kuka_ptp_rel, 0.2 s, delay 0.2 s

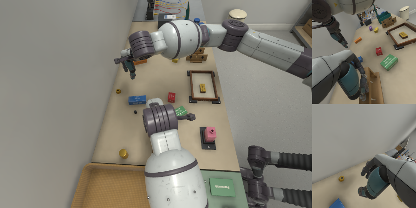R joints 129 24 -79 72 -132 96 -92, 989 -136 150, 9 3 -100, 71 -70 4, 40, tips 21 27 153, 34 87 155, 9 88 154. L joints 111 41 -59 104 81 -75 3, 770 67 111, 0 0 -100, -58 82 0, 2, tips 24 -40 133, 28 -70 136, 9 -54 84. Torso joints 254. Base. Camera 655 352 696, 21 -52 -83, -94 -33 -4

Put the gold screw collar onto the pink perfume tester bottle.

R: PTP_REL {A1 -1.01, A2 -4.92, A3 -0.65, A4 -8.87, A5 -1.02, A6 -2.46, A7 1.51}
R: GRIP(38.9)
L: PTP_REL {A1 2.11, A2 -0.80, A3 1.10, A4 -0.80, A5 1.40, A6 -2.31, A7 0.40}
L: GRIP(0.0)
L: SET_thumb({thumb_x -0.2, thumb_y 1.5, thumb_z 0.4})
L: SET_index({index_x -0.9, index_y -1.5, index_z -0.3})
L: SET_middle({middle_x 0.0, middle_y -1.1, middle_z -2.3})
